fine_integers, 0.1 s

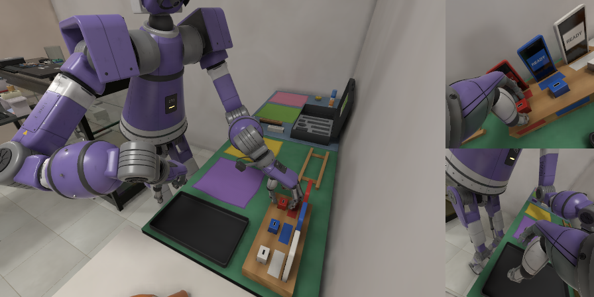R 260 -192 917, -17 -4 -99, -25 97 1, 64, tips 15 8 124, 24 86 126, 6 87 125, -10 41 66. L 507 41 855, 11 2 -99, -95 -29 -11, 34, tips 15 -22 125, 24 -71 126, 6 -71 125, -10 -40 63. Base. Camera 678 -409 1351, -57 61 -55, 74 67 -2
25982,-19198,91697,3696,-29482,232,6361,1492,787,12438,2388,8630,12560,580,8666,12532,-967,4054,6613,50719,4122,85454,-24569,18129,-1184,3377,1550,-2224,12455,2426,-7092,12558,621,-7110,12512,-1023,-4044,6350,0,0,0

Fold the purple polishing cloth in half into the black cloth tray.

25981,-19198,91698,3696,-29483,232,6396,1504,754,12438,2391,8643,12560,581,8676,12530,-965,4054,6604,50716,4130,86333,-24503,18171,-1139,3480,1563,-2165,12460,2375,-7248,12557,612,-7249,12510,-1025,-4023,6507,-2,1,0
